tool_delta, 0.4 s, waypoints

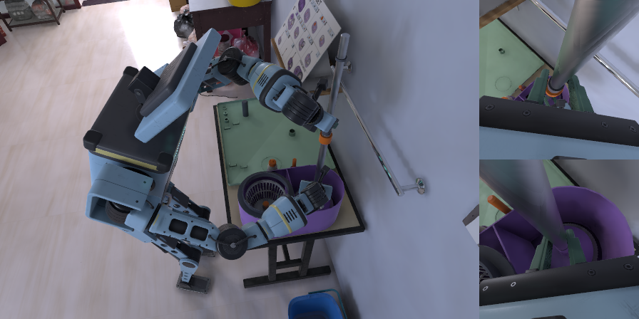R 221 1052 712, 21 70 68, 96 0 -29, 24. L 223 717 719, 53 71 45, 65 0 -76, 33. Base. Camera 1959, -6 77 63, 100 7 0

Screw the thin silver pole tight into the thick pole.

R500500500500499500477 L499501500500500501467 B500500500
